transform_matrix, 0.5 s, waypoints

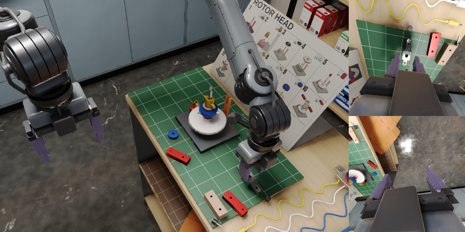R 313 -168 1127, 0 0 -100, 0 -100 0, 94. L 438 214 906, 0 -1 -100, 0 -100 1, 38. Base. Camera 728 -167 1619, -58 31 -75, 48 88 0
right matrix: 1.000 0.000 0.001 0.313 0.000 -1.000 0.000 -0.168 0.001 0.000 -1.000 1.127; gripper: 0.094
left matrix: 1.000 0.003 -0.001 0.438 0.003 -1.000 -0.006 0.214 -0.001 0.006 -1.000 0.906; gripper: 0.038
base: 0.000 0.000 0.000

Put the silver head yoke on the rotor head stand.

right matrix: 1.000 0.000 0.000 0.313 0.000 -1.000 0.000 -0.168 0.000 0.000 -1.000 1.127
left matrix: 1.000 0.003 0.004 0.438 0.003 -1.000 0.003 0.215 0.004 -0.003 -1.000 0.873
